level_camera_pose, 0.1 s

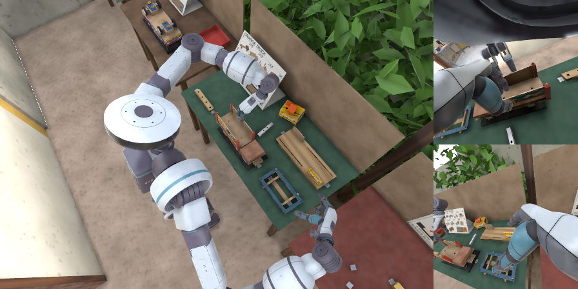R 301 1243 259, -41 65 64, 84 0 54, 79, tips 21 -10 153, 22 125 154, 8 54 93. L 42 1367 805, -9 99 6, 77 3 64, 27, tips 21 -34 153, 30 -82 154, 5 -82 154. Base. Camera 1574, -8 91 41, 100 9 0
R575811315459565564584500554079t500500500i500500500m500500500 L511842451491599506577503564027t500500500i500500500m500500500 B500500500

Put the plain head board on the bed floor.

R575811315459565564584500554080 L516841450493598518564490576028t500499500
